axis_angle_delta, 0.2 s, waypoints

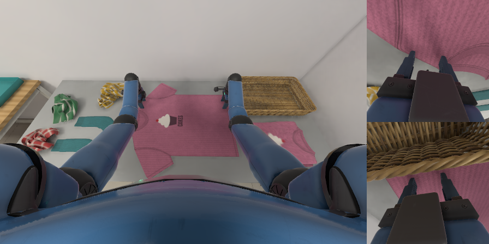R 672 -300 827, 0 0 -100, -100 0 0, 60. L 674 306 827, 1 0 -100, -100 0 -1, 60. Base. Head 0 60. Camera 97 0 1549, 50 0 -87, 0 -100 0

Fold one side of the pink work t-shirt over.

right position: 0.0 0.0 -0.6
left position: 0.0 0.0 -0.7
base: 0.0 0.0 0.0
